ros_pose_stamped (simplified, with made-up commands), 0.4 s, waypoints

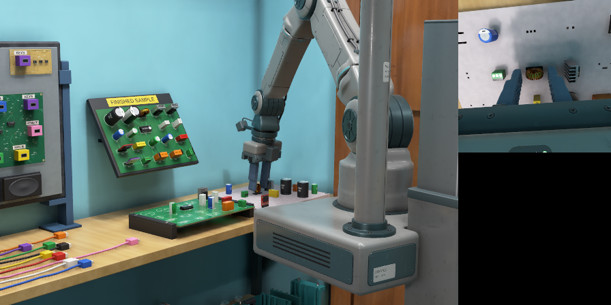R 601 -110 26, 13 4 -99, 25 -97 0, 36. Base. Camera -937 1014 407, 82 -55 -15, -56 -83 0
pose: {position: {x: 0.6014, y: -0.1100, z: 0.0256}, orientation: {x: -0.990, y: -0.126, z: -0.066, w: 0.010}}
gripper: {position: 0.0360}
base: {forward: 0.0000, left: 0.0000, turn_left: 0.000}

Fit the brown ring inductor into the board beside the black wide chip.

pose: {position: {x: 0.6011, y: -0.1098, z: 0.0184}, orientation: {x: -0.990, y: -0.127, z: -0.065, w: 0.010}}
base: {forward: 0.0001, left: 0.0000, turn_left: 0.000}
